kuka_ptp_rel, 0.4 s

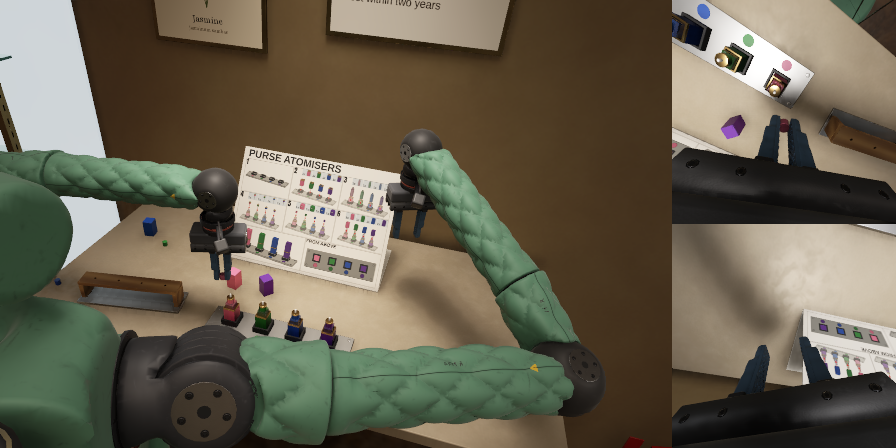R joints -24 82 46 114 91 -112 20, 528 -665 1032, 0 0 -100, 0 100 0, 40. L joints 94 4 -86 114 -85 93 -77, 488 -241 970, 0 0 -100, 11 99 0, 12. Torso joints 565. Base. Camera -342 -317 1638, 82 -17 -54, -16 -99 6

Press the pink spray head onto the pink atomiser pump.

R: PTP_REL {A1 -0.01, A2 0.06, A3 -0.03, A4 0.02, A5 0.03, A6 0.03, A7 0.06}
L: PTP_REL {A1 0.27, A2 -2.44, A3 -0.11, A4 0.85, A5 0.30, A6 -0.30, A7 8.30}
L: GRIP(0.0)
